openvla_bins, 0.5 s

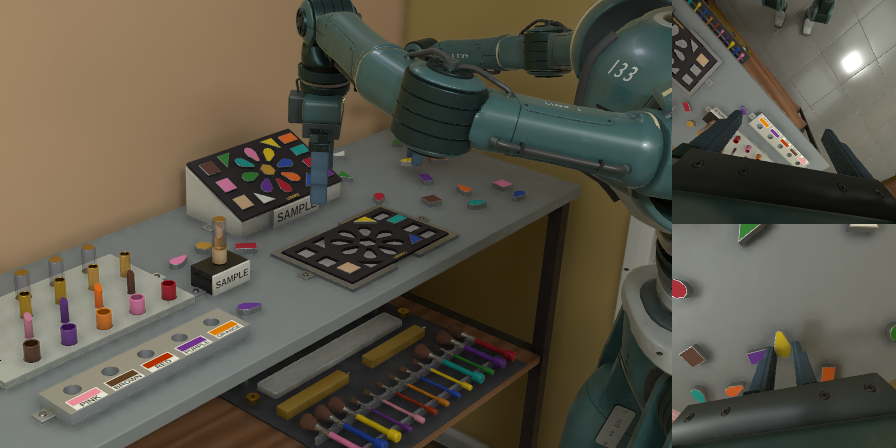R 158 -136 2202, -5 91 41, -25 -41 88, 23. L -18 -62 1440, -4 91 42, -6 42 -91, 110. Base. Camera 1672, 3 -91 -42

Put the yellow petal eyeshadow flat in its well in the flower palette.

108 147 73 132 64 98 46 128 128 128 128 128 128 255 128 128 128
